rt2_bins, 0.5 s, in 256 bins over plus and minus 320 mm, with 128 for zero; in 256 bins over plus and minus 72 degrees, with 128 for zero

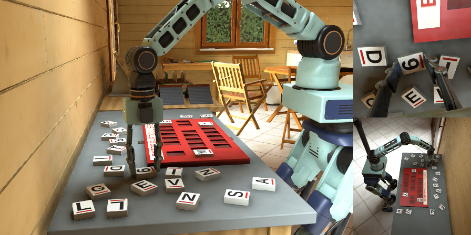R 605 190 20, -1 0 -100, -99 -17 1, 53. Base. Camera 624 1071 359, -12 -97 -23, -99 12 0

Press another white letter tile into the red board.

0 127 124 140 128 128 128 174 128 128 128
